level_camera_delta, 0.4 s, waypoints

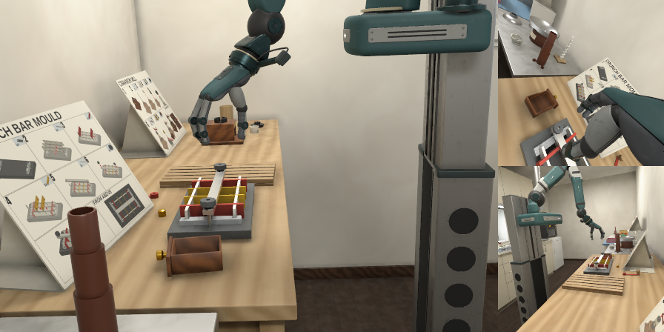R -62 203 1001, 1 100 -4, -91 -1 -41, 63, tips 15 8 125, 24 86 125, 6 86 126. Base. Camera 412, -1 26 97, 100 5 0

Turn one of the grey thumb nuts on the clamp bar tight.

R508487504505494501500t500500500i500500500m500500500 B500500500
